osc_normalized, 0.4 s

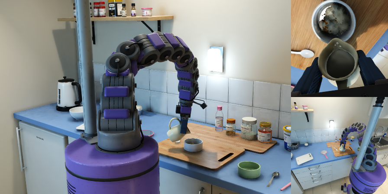R 486 276 1033, -11 6 -99, -50 -87 0, 64. Base. Camera -442 -1169 1613, 44 87 -24, 89 -46 -3

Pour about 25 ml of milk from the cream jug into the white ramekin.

[0.000, 0.000, 0.000, 0.000, 0.000, 0.000, -0.15, 0.000, 0.000, 0.000]
